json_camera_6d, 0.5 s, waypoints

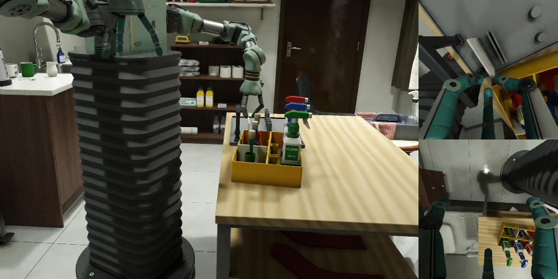R -214 -236 981, -1 95 32, 51 -26 82, 142, tips 0 -82 147, 71 41 147, -71 41 147. L 169 -108 1583, -7 95 32, 99 9 -5, 23, tips 0 20 146, 17 -10 147, -16 -9 147. Base. Camera 525, 1 -95 -31
{"right": {"position": [-0.214, -0.236, 0.981], "rotation": [-0.858, -0.174, 0.483, 0.513, -0.264, 0.817], "gripper": 0.142, "thumb": [0.000, -0.082, 0.147], "index": [0.071, 0.041, 0.147], "middle": [-0.071, 0.041, 0.147]}, "left": {"position": [0.169, -0.108, 1.583], "rotation": [0.077, -0.312, 0.947, 0.995, 0.087, -0.052], "gripper": 0.023, "thumb": [0.000, 0.020, 0.146], "index": [0.017, -0.010, 0.147], "middle": [-0.016, -0.009, 0.147]}, "base": [0.000, 0.000, 0.000]}

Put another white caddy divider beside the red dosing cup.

{"right": {"position": [-0.214, -0.236, 0.981], "rotation": [-0.858, -0.173, 0.484, 0.513, -0.265, 0.816], "gripper": 0.142, "thumb": [0.000, -0.082, 0.147], "index": [0.071, 0.041, 0.147], "middle": [-0.071, 0.041, 0.147]}, "left": {"position": [0.168, -0.107, 1.581], "rotation": [0.078, -0.312, 0.947, 0.995, 0.087, -0.054], "gripper": 0.023, "thumb": [0.000, 0.020, 0.146], "index": [0.016, -0.010, 0.147], "middle": [-0.016, -0.009, 0.147]}, "base": [0.000, 0.000, 0.000]}
